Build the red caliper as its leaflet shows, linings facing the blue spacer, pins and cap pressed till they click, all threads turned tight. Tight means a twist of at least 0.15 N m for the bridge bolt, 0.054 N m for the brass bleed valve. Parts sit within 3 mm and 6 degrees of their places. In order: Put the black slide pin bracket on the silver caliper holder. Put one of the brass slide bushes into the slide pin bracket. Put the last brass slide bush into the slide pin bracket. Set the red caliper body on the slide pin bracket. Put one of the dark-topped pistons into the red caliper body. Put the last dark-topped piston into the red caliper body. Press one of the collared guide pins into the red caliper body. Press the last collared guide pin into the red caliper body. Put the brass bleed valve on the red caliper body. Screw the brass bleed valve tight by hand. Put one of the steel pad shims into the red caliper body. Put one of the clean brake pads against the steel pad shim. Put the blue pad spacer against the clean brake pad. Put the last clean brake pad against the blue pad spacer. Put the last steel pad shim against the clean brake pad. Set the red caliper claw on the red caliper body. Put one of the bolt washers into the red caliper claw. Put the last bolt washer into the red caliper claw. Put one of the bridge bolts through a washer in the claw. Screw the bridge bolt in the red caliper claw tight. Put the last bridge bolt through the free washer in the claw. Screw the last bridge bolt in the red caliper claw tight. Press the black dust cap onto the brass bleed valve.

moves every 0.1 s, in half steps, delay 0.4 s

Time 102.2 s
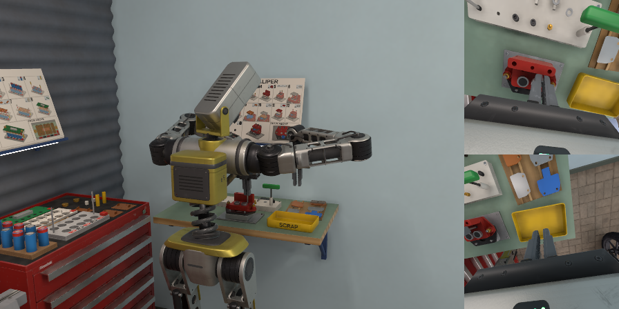C512 R564625686505599513593500463009e606574622 L514643715505599513593500462004e451568741

hold
L500498500
L500500500500500500510
L500502500500500500506
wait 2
L500498500
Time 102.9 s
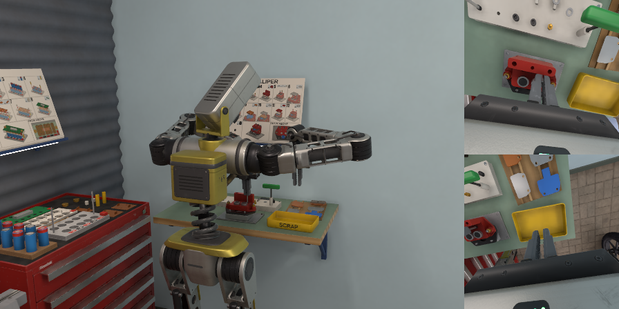C512 R564625686505599513593500463009e606574622 L514643715506599513593500462004e450568741

L500486500
L499472502
L492468507e487474495
L482472520e473478499
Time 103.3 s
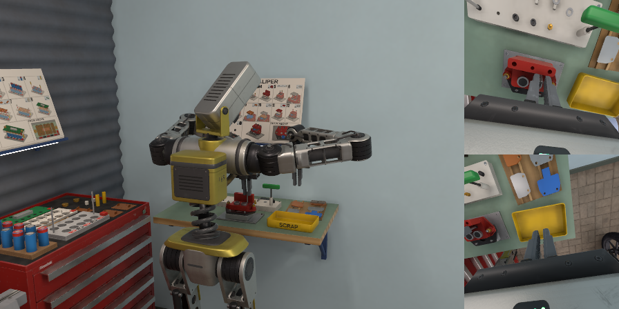C512 R564625686505599513593500463009e606574622 L514643715506599513593500462010e450568741

L467482544
L453492565500498500500
L443506580
L439514587502500501508
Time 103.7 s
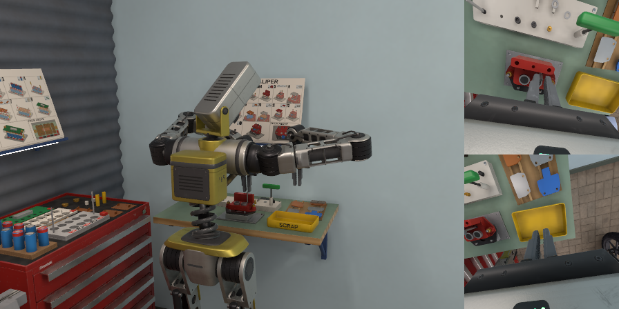C512 R564625686505599513593500463009e606574622 L513637716506599513593500462010e447564741

L440518590
L439520587
L443518580
L449516568499500502500
